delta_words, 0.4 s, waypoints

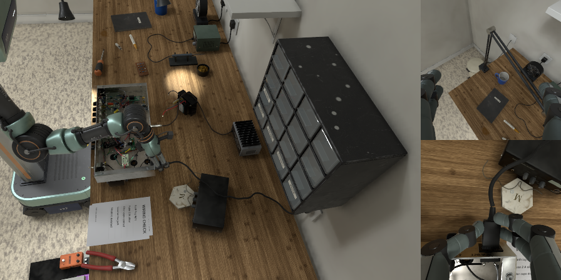R -75 929 531, 34 94 -8, 30 -19 -94, 13, tips 0 -16 144, 12 12 145, -12 17 146. L -432 433 1516, 39 69 62, 86 -3 -51, 126, tips 0 75 145, 12 -74 147, -12 -74 147. Camera 1056, 9 82 57, 99 -11 0

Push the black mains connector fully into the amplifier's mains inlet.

R left 10 down 2 near 2 tipleft 1 close 13t500535478i500475486m500470485 L left 2 up 1 tipaway 0
